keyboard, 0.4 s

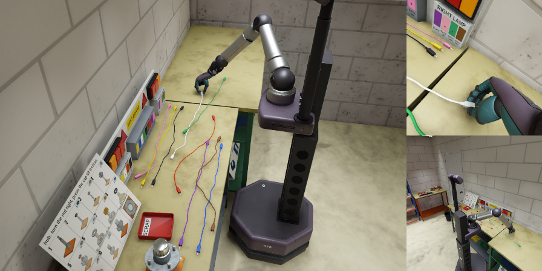R -8 1194 1947, -3 99 -10, -98 0 21, 8, tips 14 34 125, 26 55 126, 4 58 125, -10 43 56, -22 41 51. Base. Camera 2070, 0 62 78, 100 0 0

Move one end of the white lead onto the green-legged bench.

> z18 thumb 1 -7 0 index -1 10 0 middle 0 12 0 ring 0 -1 3 little 1 -2 5
